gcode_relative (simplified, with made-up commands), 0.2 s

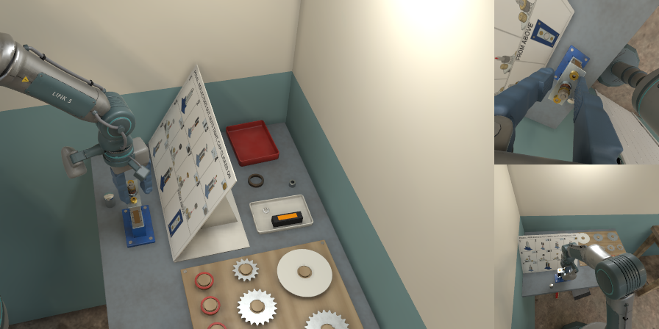R 421 299 149, 0 0 -100, -77 -64 0, 38. Base. Camera 766 -479 1145, -6 68 -73, 99 13 4

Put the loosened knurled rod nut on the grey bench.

G91 G1 X0.4 Y-2.7 Z1.7 A-1.4 B1.7 C-2.0 S33.0
